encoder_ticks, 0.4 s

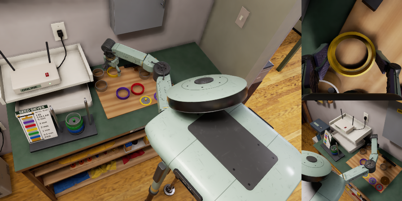R joints 42 96 -93 67 -91 91 -81, 868 -122 827, 4 -13 -99, -96 -27 0, 88. Torso joints 618. Base. Camera -50 462 1975, 40 -44 -80, -64 -76 11
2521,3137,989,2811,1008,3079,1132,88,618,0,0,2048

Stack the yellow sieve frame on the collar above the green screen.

2545,3172,1013,2876,1034,3110,1171,81,618,0,0,2048
